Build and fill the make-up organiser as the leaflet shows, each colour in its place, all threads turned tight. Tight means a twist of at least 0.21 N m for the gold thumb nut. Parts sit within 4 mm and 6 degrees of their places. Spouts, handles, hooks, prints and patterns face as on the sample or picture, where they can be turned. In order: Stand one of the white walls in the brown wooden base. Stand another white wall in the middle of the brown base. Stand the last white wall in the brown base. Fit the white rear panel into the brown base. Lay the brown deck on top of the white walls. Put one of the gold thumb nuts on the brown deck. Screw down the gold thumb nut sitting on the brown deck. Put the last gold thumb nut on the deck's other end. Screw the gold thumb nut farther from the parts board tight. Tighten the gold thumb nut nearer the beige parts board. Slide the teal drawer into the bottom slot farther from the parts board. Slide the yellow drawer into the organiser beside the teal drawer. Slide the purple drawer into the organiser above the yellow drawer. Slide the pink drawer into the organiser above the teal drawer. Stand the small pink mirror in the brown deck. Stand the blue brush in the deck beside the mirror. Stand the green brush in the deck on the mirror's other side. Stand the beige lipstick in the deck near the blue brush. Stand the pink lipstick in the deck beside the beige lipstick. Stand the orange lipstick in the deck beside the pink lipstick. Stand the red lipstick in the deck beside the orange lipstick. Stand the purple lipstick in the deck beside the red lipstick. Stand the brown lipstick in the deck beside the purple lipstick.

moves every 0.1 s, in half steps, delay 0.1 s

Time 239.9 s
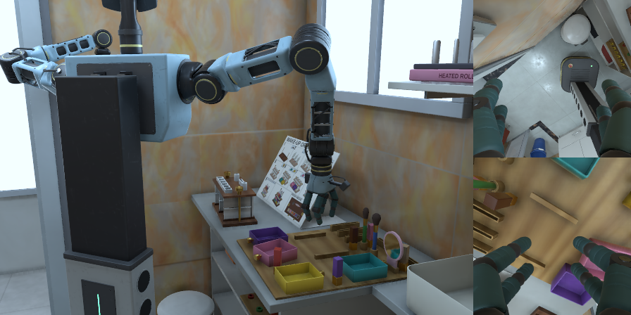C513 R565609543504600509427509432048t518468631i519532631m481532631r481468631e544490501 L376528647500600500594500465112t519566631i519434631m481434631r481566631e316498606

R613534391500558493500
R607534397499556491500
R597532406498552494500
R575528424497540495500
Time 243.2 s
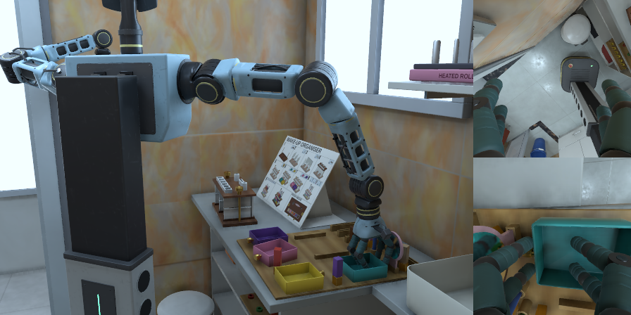C513 R593631516514599504405515474041t518472631i519529631m481528631r481472631e549510505 L376528647500600500594500465112t519566631i519434631m481434631r481566631e316497606

Rt500505500i500495500m500496500r500504500
Rt500503500m500496500r500504500
Rt500499499i500495500m500496500r500504500
Ri500496500m500496500r500504500
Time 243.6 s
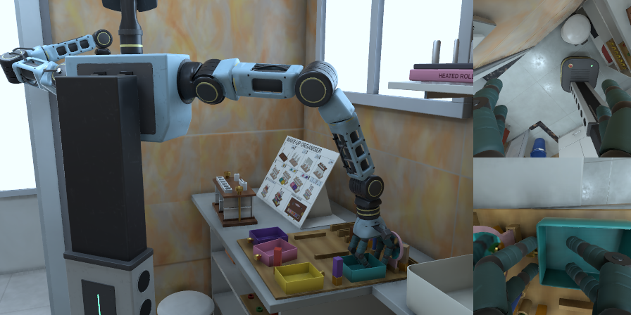C513 R593631516514599504405515474031t518476631i519524631m481524631r481476631e549510505 L377528647500600500594500465112t519566631i519434631m481434631r481566631e316497606

Rt500498500i500496500m500496500r500504500
Ri500496500m500496500r500504500
Ri500496500m500496500r500504500
Ri500496500m500496500r500504500
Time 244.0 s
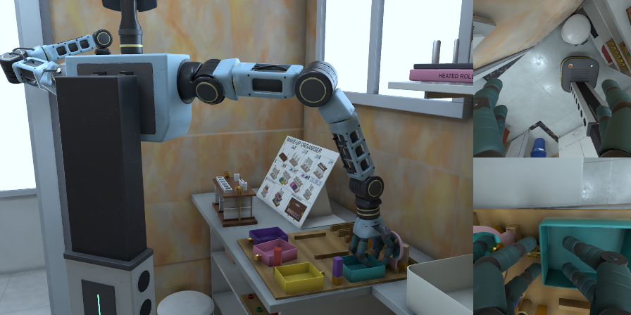C513 R593631516514599504405515474029t518474631i519519631m481520631r481480631e549510505 L377528647500600500594500465112t519566631i519434631m481434631r481566631e316497606

Ri500496500m500499500r500501500
Ri500496500m500502500r500499500
Ri500496500
Ri500496500
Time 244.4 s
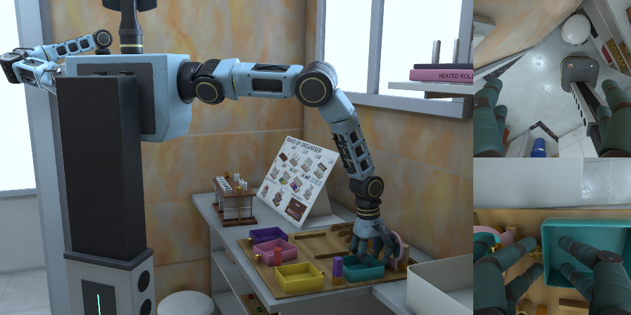C513 R593631516514599504405515474025t518474631i519515631m481519631r481481631e549510505 L376528647500600500594500465112t519566631i519434631m481434631r481566631e316497606

Ri500496500
Ri500496500
Rt500506499i500492497m500491498r500509498
Rt500519494i500477487m500474489r500526489
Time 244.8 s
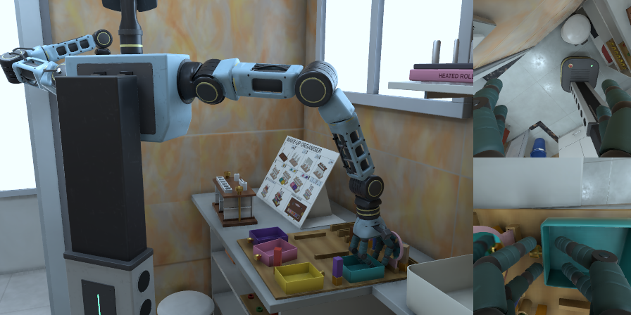C513 R593631516514599504405515474020t518474631i519510631m481520631r481480631e549510505 L376528647500600500594500465112t519566631i519434631m481434631r481566631e316497606

Rt500505500i500497500m500496500r500504500
Rt500502501i500504503m500501502r500493502
Rt500502500i500500501m500498500r500503500
Rt500516494i500480488m500478489r500524488
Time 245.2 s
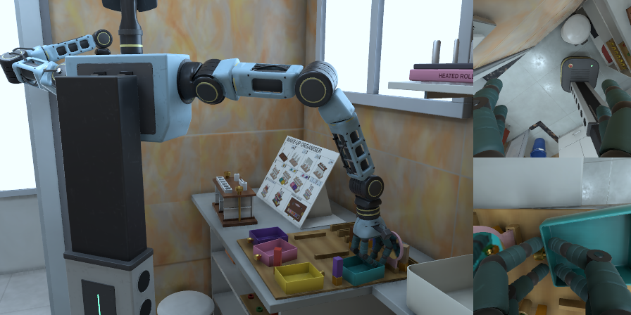C513 R593631516514599504405515474006t518483630i519504629m481511629r481486630e549510505 L377528647500600500594500465112t519566631i519434631m481434631r481566631e316497606

Rt500526485i500466472m500464474r500539473
Rt500525486i500468472m500466474r500535474
Rt500523487i500469473m500468475
hold
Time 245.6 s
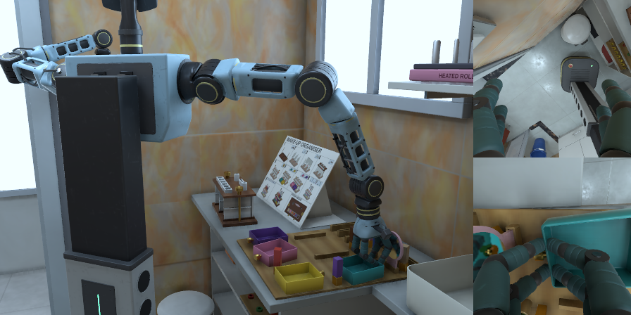C513 R593631516514599504405514474000t518488628i519500627m481505628r481493628e549510505 L377528647500600500594500465112t519566631i519434631m481434631r481566631e316497606

hold
R497484499
R497470499500498500500
R494448502500494500500
R489434509500486500500
R472430530498474501500
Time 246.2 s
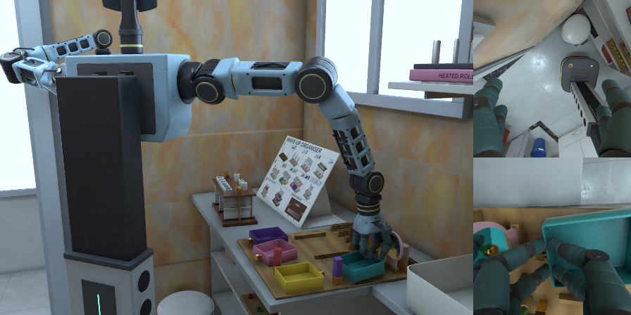C513 R593627516514599504405515473000t518488628i519500627m481505628r481493628e548506503 L377528647500600500594500465112t519566631i519434631m481434631r481566631e316497606

R453438556498464501500e484446482
R430454584499452503500
R415470606499444503500
R404484618499438503500
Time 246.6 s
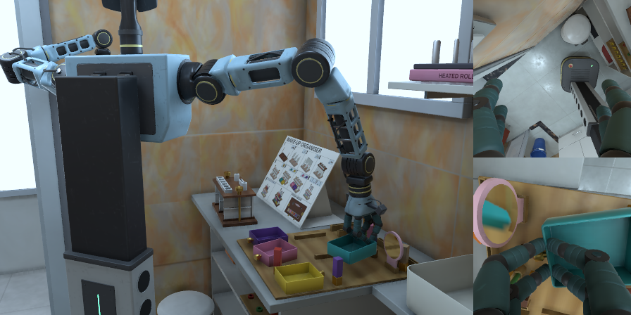C513 R587616524513599505412514455000t518488628i519500627m481505628r481493628e546497500 L376528647500600500594500465112t519566631i519434631m481434631r481566631e316498606

R398494624498436504500
R392502621499436503500
R388504616499436503500
R380504606498436501500
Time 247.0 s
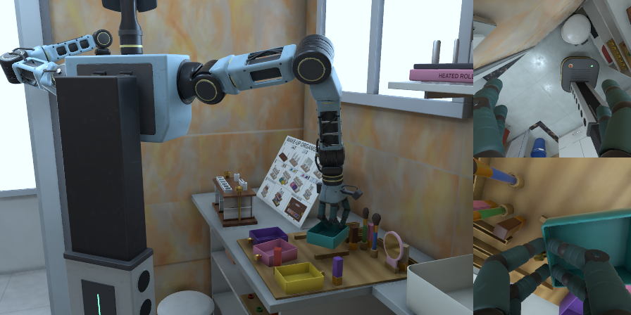C513 R570615545509599508434512426000t518488628i519500627m481505628r481493628e547496503 L376528647500600500594500465112t519566631i519434631m481434631r481566631e316498606

R375504598498436501500
R367504589498436501500
R362504580498436501500
R356502572498436501500
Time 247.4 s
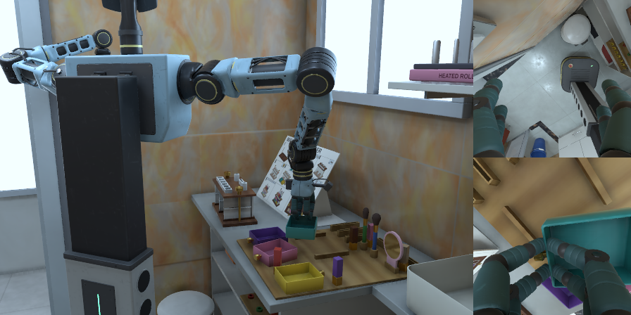C513 R549616562505599509466510407000t518488628i519500627m481505628r481493628e549504506 L376528647500600500594500465112t519566631i519434631m481434631r481566631e316498606

R354500564498436501500
R351500556498436501500
R348500549498436501500e496596557
R345502543498436501500
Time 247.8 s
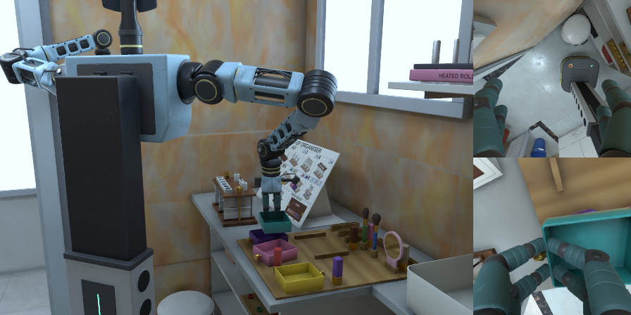C513 R525616574501600508503508400000t518488628i519500627m481505628r481493628e551518513 L376528647500600500594500465112t519566631i519434631m481434631r481566631e316498606

R345502543498436501500
R346502545497436499500
R348504551497436499500
R351506556497436499500
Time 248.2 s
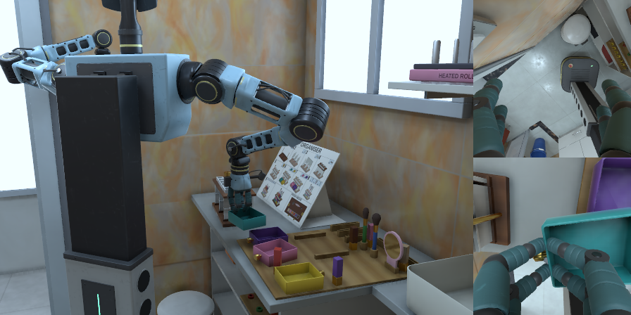C513 R499617583498600507540507409000t518488628i519500627m481505628r481493628e548537525 L376528647500600500594500465112t519566631i519434631m481434631r481566631e316498606

R354508564499436498500
R359510573499436498500
R363512582499436498500
R372514593500436500500
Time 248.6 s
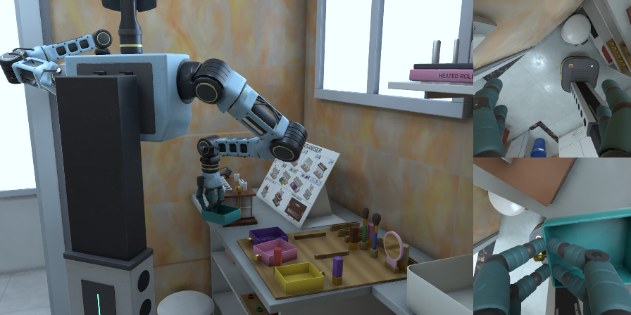C513 R474619594498600504571504430000t518488628i519500627m481505628r481493628e535553545 L376528647500600500594500465112t519566631i519434631m481434631r481566631e316498606

R381516604500436500500
R395520614500436500500i500470475r500534473
R406522621502438499500
R431522622502442499500
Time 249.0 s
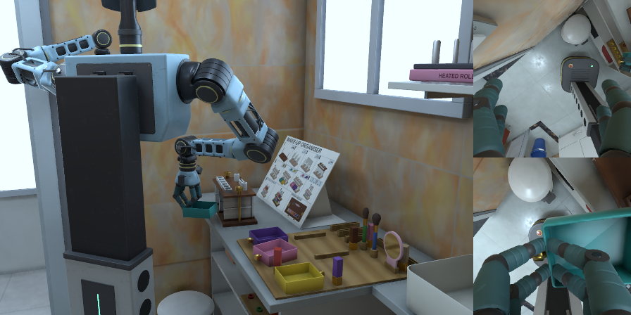C513 R453622611498600501592503461000t518488628i519500627m481505628r481493628e517558566 L376528647500600500594500465112t519566631i519434631m481434631r481566631e316498606

R457520615503448501500
R495514598503454501500
R526510578503462501500
R544506550503470501500
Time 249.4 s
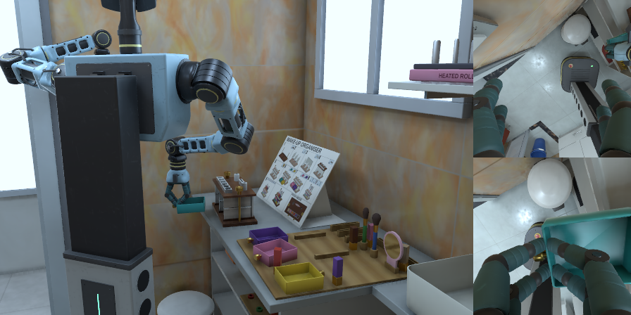C513 R444626631499600500600501493000t518488628i519500627m481506628r481493628e500553580 L376529647500600500594500465112t519566631i519434631m481434631r481566631e316498606

R545502530503480501500
R531500511503488501500
hold
R504498500
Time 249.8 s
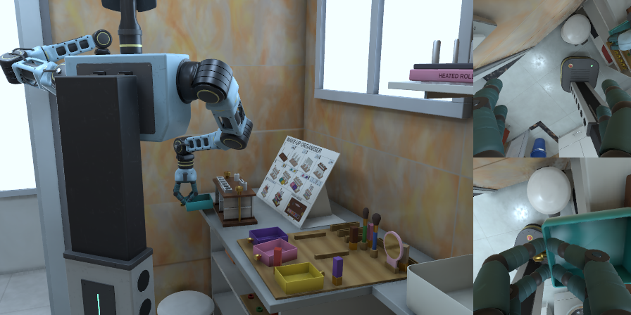C513 R451627638498600501600502508000t518488628i519500627m481506628r481493628e501551582 L376528647500600500594500465112t519566631i519434631m481434631r481566631e316498606

hold
hold
hold
hold
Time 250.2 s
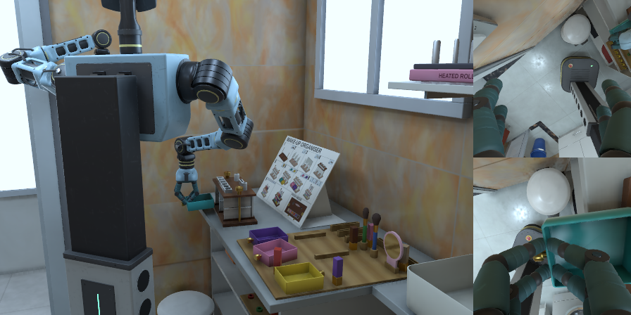C513 R451627638498600501600502509000t518488628i519500627m481506628r481493628e501551582 L376528647500600500594500465112t519566631i519434631m481434631r481566631e316498606

hold
R504498495
hold
R505498497
hold
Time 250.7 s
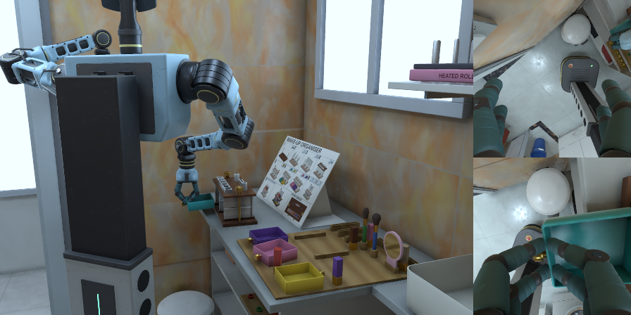C513 R451627638498600501600502509000t518488628i519500627m481506628r481493628e501551582 L376528647500600500594500465112t519566631i519434631m481434631r481566631e316498606

hold
hold
hold
R505500497499500503500
R511502498497500507500
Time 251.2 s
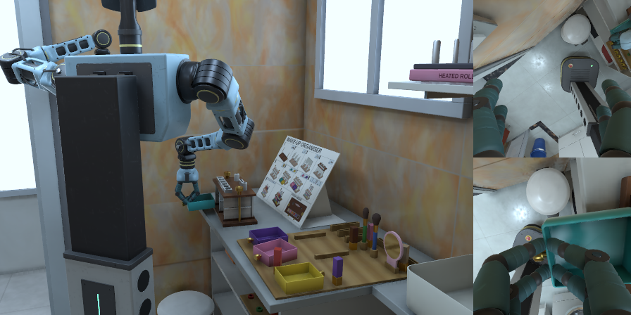C513 R452627638498600501600502509000t518488628i519500627m481506628r481493628e502551582 L376528647500600500594500465112t519566631i519434631m481434631r481566631e316498606

R513502499496500509500
R514502500
R514500500
R513498499
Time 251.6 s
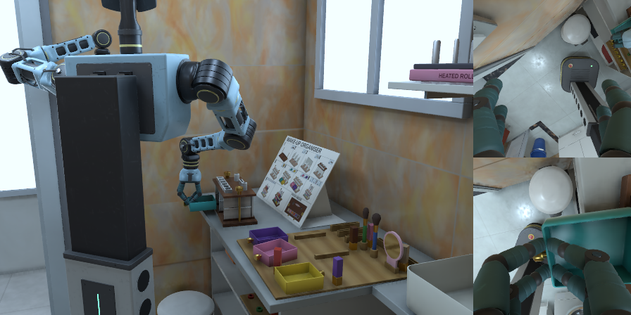C513 R453627638494600499599506509000t518488628i519500627m481506628r481493628e503551581 L376528647500600500594500465112t519566631i519434631m481434631r481566631e316498606

R512498500
R513498501
R513498501
R514498500
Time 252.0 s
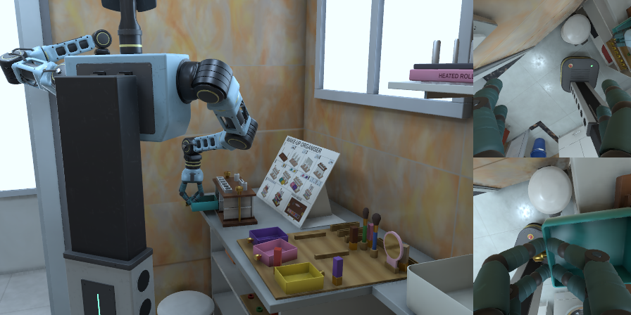C513 R455627639494600499599506509000t518488628i519500627m481506628r481493628e504551581 L376528647500600500594500465112t519566631i519434631m481434631r481566631e316498606

R512498500
hold
Rt500522488r500534472
hold
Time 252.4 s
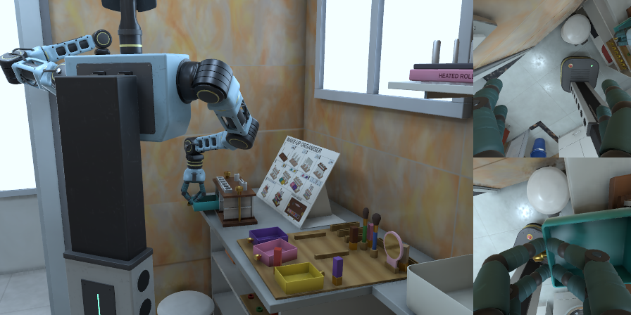C513 R457627639494600499599506509000t518488628i519500627m481506628r481493628e505551581 L376528647500600500594500465112t519566631i519434631m481434631r481566631e316498606

hold
R514498500
R525498503
R536498505
R539500506
R536500505
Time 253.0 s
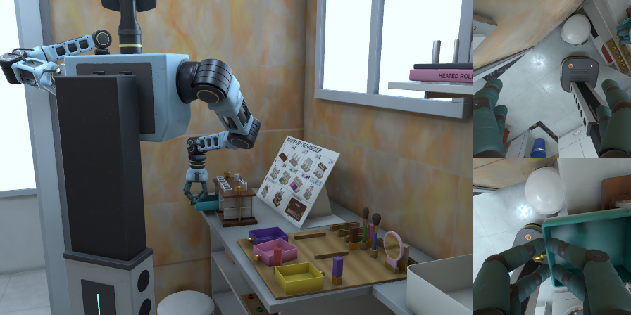C513 R460627640494600500599506509000t518488628i519500627m481506628r481493628e507550581 L376528647500600500594500465112t519566631i519434631m481434631r481566631e316498606

R532500506
R524500504
R517500501
hold
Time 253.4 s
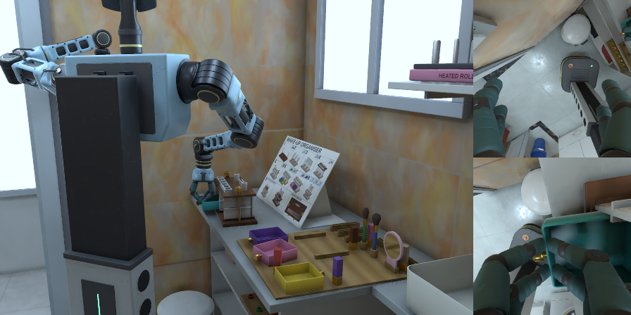C513 R466627641494600499599506509000t518488628i519500627m481506628r481493628e509550580 L376528647500600500594500465112t519566631i519434631m481434631r481566631e316498606

hold
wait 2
Rt501517492i499476483m499473481r500529479
Rt501513495i499481488m499478486r499525484
Rt500510496i499484491m499482489r499521487
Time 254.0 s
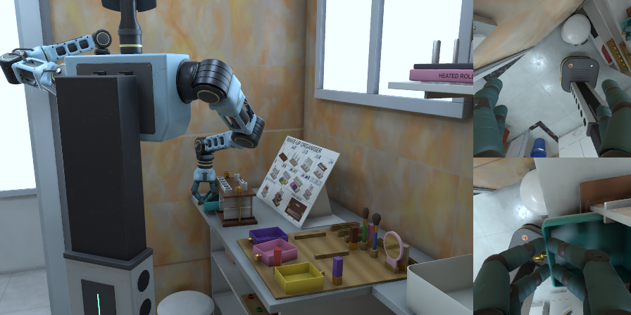C513 R467628642494600499599506509000t519488628i519500628m481506628r481493628e510549580 L376528647500600500594500465112t519566631i519434631m481434631r481566631e316498606

Rt500509497i499487493m499484491r499519489
R501496497501492494500t500507498i499488494m499486493r499517491
R496494498502476485500t500506498i499490495m499487494r499515492
R493494497503472475500i499490495m499488494r499514493
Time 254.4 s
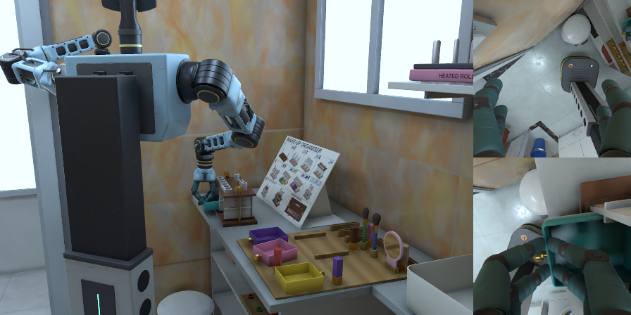C513 R467627641496600500599504511000t519487629i519501628m481506628r481493628e509549580 L376528647500600500594500465112t519566631i519434631m481434631r481566631e316498606

R493494497505478471500t500504498i499490494m499489494
R493494497507490467500t500503499i499490495m499491495
R493492497509496461500i499488494r499514493
R492486495509498459500t500501499i499487493
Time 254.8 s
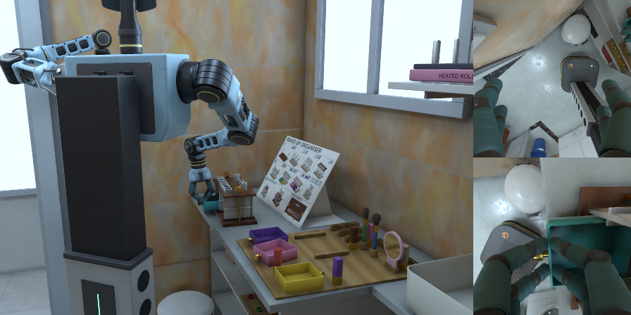C513 R466627641513599503597487522000t519489629i519504630m481506628r481491629e506548583 L376528647500600500594500465112t519566631i519434631m481434631r481566631e316498606

R489480493510498456500t500501500
R477480486510498463500m499491496
R462484477506498475500
R449496468m499490495
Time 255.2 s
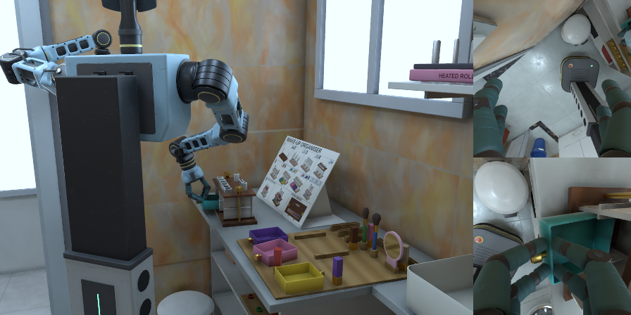C513 R464625640535593508591464521000t519488629i519504630m481507629r481491629e498547586 L376529647500600500594500465112t519566631i519434631m481434631r481566631e316498606

R446512463501500497500m499489494
R455526467r499512494
R471534473r499511494
R494532487i499489494r499510495
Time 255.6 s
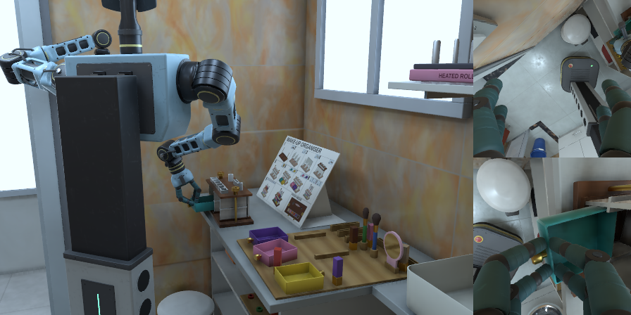C513 R456627635538592509590461521000t518487629i519502629m481508630r481493628e492548586 L376528647500600500594500465112t519566631i519434631m481434631r481566631e316498606

R513520494i499490494
R534510502e519508493
R559508510i499491495r499509496
R578510515t500506497m500491495r500509496
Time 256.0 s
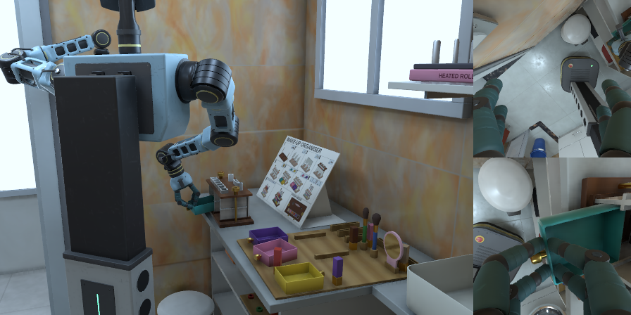C513 R456629634537593509590462521000t518485630i519501628m481507629r481492628e491550585 L375529647500600500594500465112t519566631i519434631m481434631r481566631e316497606

R586510516
R577510513
R558510509500500500500
R538508504
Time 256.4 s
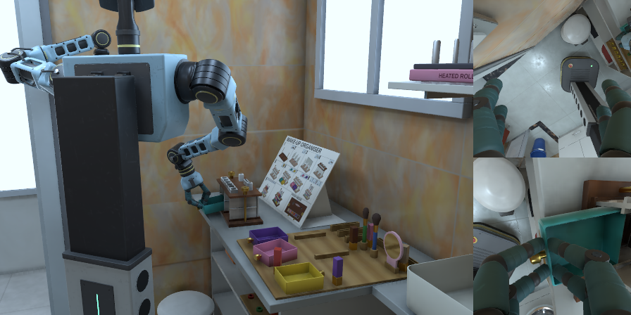C513 R466630637536593508590463521000t518486629i519501628m481506628r481491628e498549584 L376528647500600500594500465112t519566631i519434631m481434631r481566631e316497607

R527508502
hold
hold
hold
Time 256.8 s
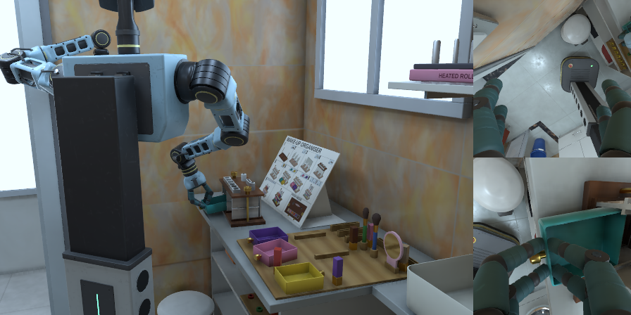C513 R468629637536593508591463521000t518485629i519501628m481505627r481491628e500549584 L375529647500600500594500465112t519566631i519434631m481434631r481566631e316497606

R517508501499502503500
R517506504499504506500
R516502506497508514500
R515500509494512520500
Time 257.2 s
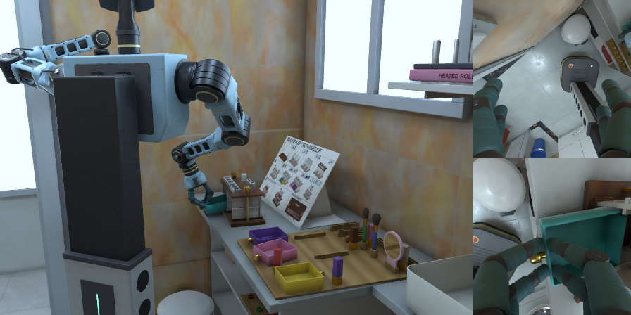C513 R468629637534594507592466520000t518485629i519501628m481505627r481491628e501549584 L376528647500600500594500465112t519566631i519434631m481434631r481566631e316497607

R514496510493514526500
R509494511494514528500
R507494507496510524500
R503494505497508518500
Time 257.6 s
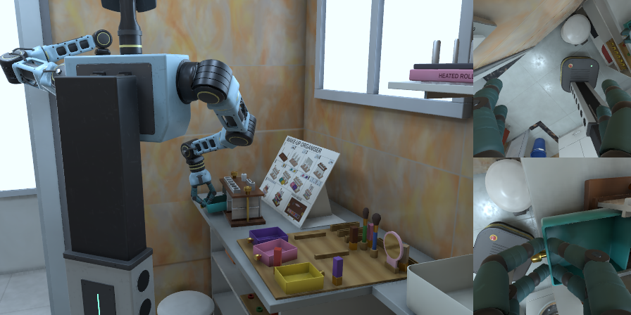C513 R470629639520598501597480514000t518486629i519501628m481506627r481491628e504549583 L376528647500600500594500465112t519566631i519434631m481434631r481566631e316497607

hold
hold
R502498499
hold
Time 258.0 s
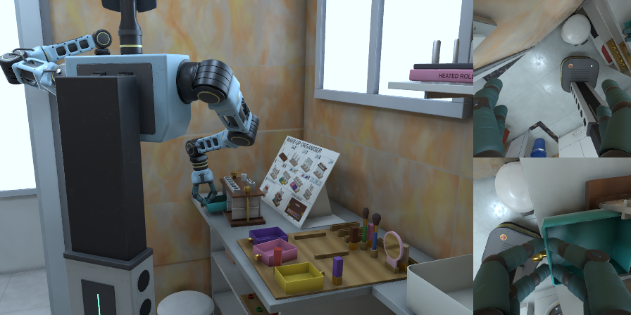C513 R469628640514599499598486511000t518486629i519501628m481506628r481491628e506549583 L376528647500600500594500465112t519566631i519434631m481434631r481566631e316498606

Rt500506499
hold
R502496499
R503492501500502500500
R506490501500504500500
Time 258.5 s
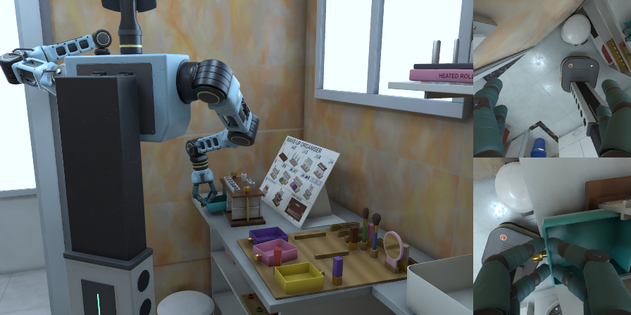C513 R470628640514599499598486511000t518486630i519501628m481506628r481491628e506548583 L376528647500600500594500465112t519566631i519434631m481434631r481566631e316498606

R510492501
R513494501
R514496500
R514498500
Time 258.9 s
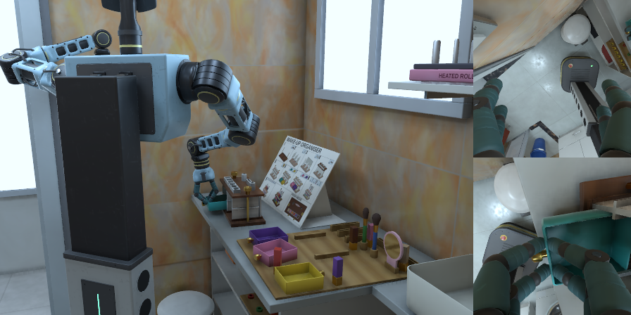C513 R471627641514599499599486510000t518486630i519501628m481506628r481492628e506548583 L376528647500600500594500465112t519566631i519434631m481434631r481566631e316498606

R514498500
R514500500
R514498500
R514498500
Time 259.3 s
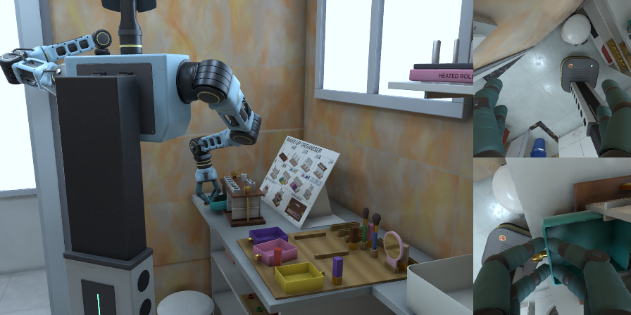C513 R473627641514599499599486510000t518486630i519501628m481506628r481492628e508548582 L376528647500600500594500465112t519566631i519434631m481434631r481566631e316498606

R514498500
R514500500
R513500501
R512498500
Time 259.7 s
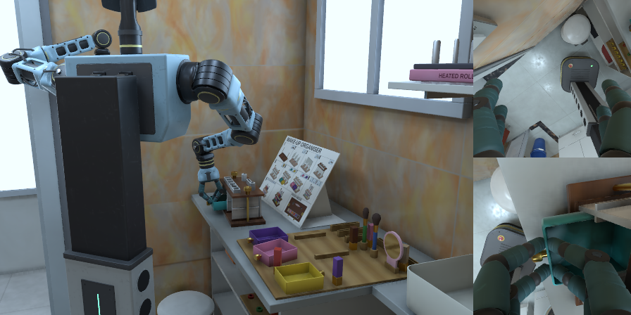C513 R476627642514599499599486510000t518486630i519501628m481506628r481492628e509547582 L376528647500600500594500465112t519566631i519434631m481434631r481566631e316498606

R513498499
R513498499
hold
R501498497
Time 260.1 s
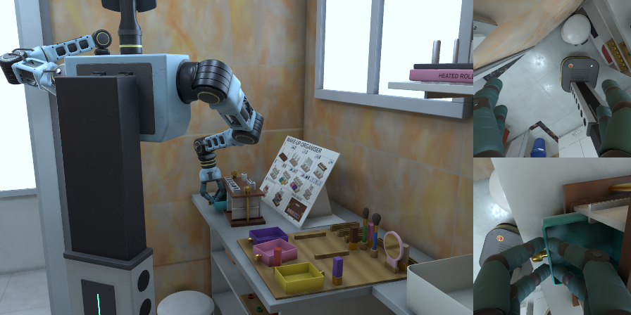C513 R477627642514599499599486510000t518486630i519501628m481506628r481492628e509547582 L376528647500600500594500465112t519566631i519434631m481434631r481566631e316498606

hold
hold
hold
hold
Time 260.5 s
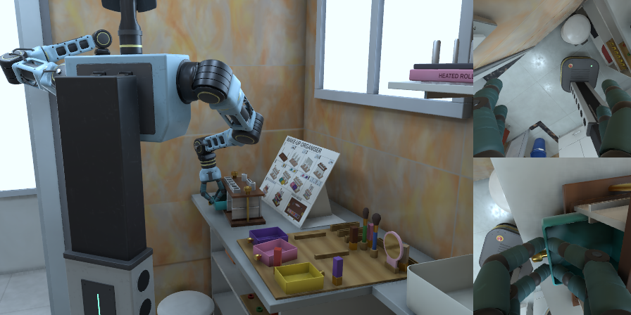C513 R477627642514599499599486510000t518486630i519501628m481506628r481492628e509547582 L376528647500600500594500465112t519566631i519434631m481434631r481566631e316498606

hold
R501498497507498496500t500505498i500493496m500492497r500509497
R501496497511496491500t500502499i500497498m500497499r500504499
R499496498511492484500t500499500i500501500m500501500r500499500
